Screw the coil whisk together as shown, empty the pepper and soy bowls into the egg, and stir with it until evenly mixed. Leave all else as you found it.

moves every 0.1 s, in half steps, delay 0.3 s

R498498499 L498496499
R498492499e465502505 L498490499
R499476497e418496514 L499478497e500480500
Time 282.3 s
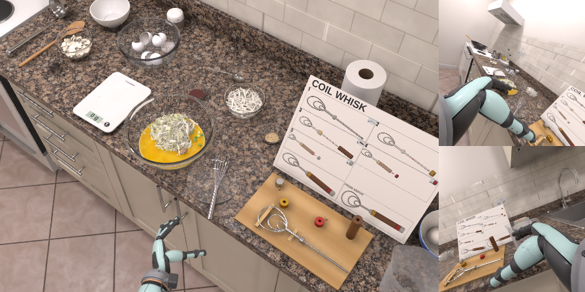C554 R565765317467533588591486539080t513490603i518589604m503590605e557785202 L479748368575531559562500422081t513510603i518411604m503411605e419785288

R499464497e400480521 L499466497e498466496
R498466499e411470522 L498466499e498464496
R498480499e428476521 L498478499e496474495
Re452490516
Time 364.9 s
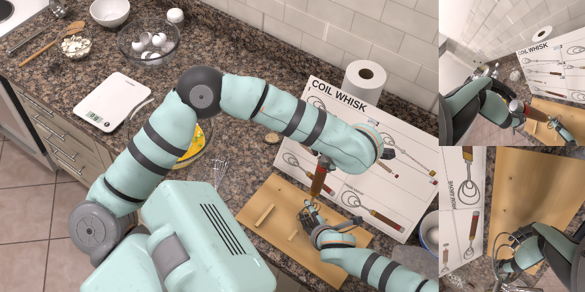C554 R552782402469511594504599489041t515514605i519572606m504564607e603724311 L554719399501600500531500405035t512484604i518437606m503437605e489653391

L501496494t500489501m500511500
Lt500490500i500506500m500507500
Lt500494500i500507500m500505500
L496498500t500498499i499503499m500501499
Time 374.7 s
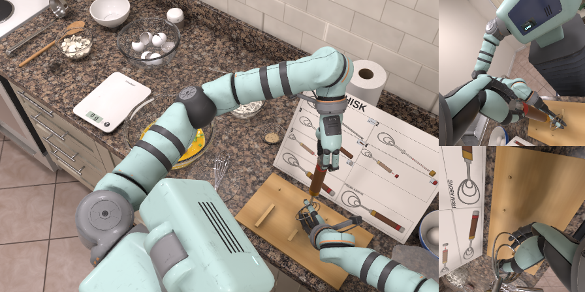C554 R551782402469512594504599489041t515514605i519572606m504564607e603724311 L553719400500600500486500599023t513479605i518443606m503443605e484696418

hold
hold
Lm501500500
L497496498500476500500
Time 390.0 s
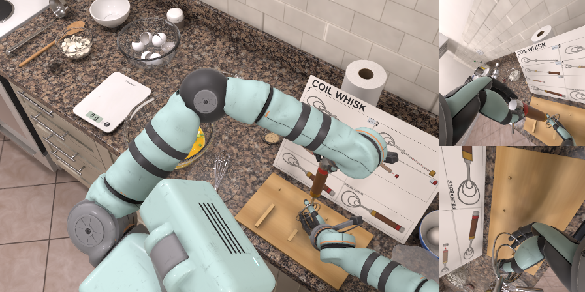C554 R552782402469511594504599489041t515514605i519572606m504564607e603724311 L555720398500600500531500405022t513478605i518444606m503444606e491653388

L493496500500604500500t500493498
L493498500498608499500t499493498i500505499
L495498501498608499500t499492498i500506499m501503499
L495498501498608499500t499490498m501504499
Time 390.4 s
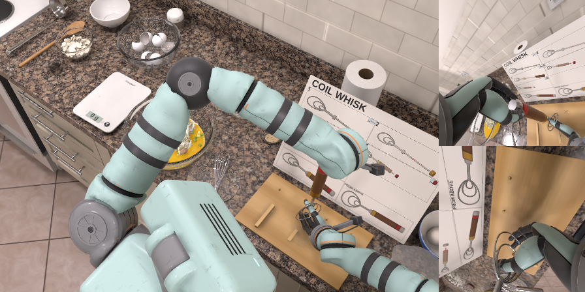C554 R552782402469511594504599489041t515514605i519572606m504564607e603724311 L555720398500600500487500401020t514477604i517444605m503445605e485655397

L495498501498608499500t499489497i500507498
L496498502500610500500
L497498501501610498500t499488497i500508498m500505498
L497498501498608499500
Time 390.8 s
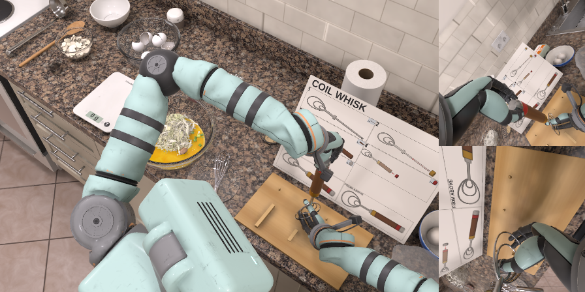C554 R551782402469512594504599489041t515514605i519572606m504564607e603724311 L554720398499600500418499443020t514477604i517444605m504445605e470669417

L497498501498608499500e513578514
L497498501498608499500
L498500499497608501500
L499498497497610501500
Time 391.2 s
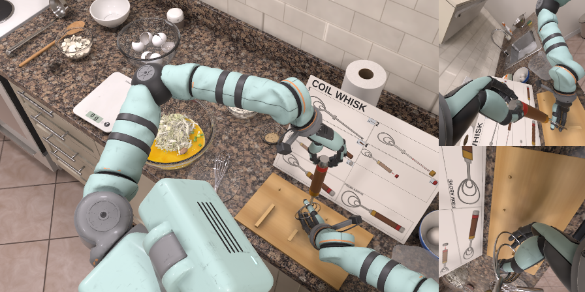C554 R551782402469512594504599489041t515514605i519572606m504564607e603724311 L553720399499600501401499511019t513477604i518445605m504445605e462686426

L499498497499610502500
L500498496500602500500
L500498496500564500500
L499496495500522500500
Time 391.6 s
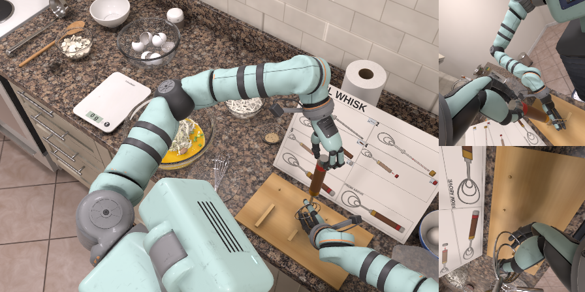C554 R551782402469512594504599489041t515514605i519572606m504564607e603724311 L553720400500600500450500586019t513477604i518445605m503445605e472697424

L495496497t500491497i499506498
Lt500493499i500505499m500504499
hold
Lt500492498
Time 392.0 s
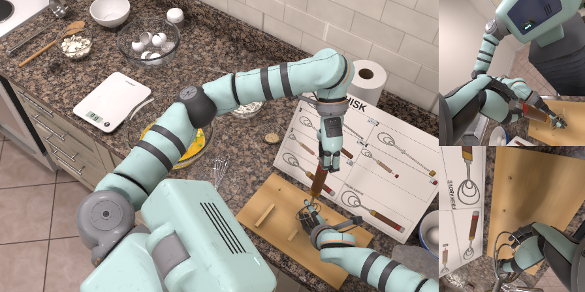C554 R552782402469512594504599489041t515514605i519572606m504564607e603724311 L554720399501600500486500599019t513477604i518445605m503445605e483696418

Lt500496499i500502499m500502499
Lt500500499i499500500m500500499
Lt500501500i499499500m500499500
Lt500502500i500498500m500498500
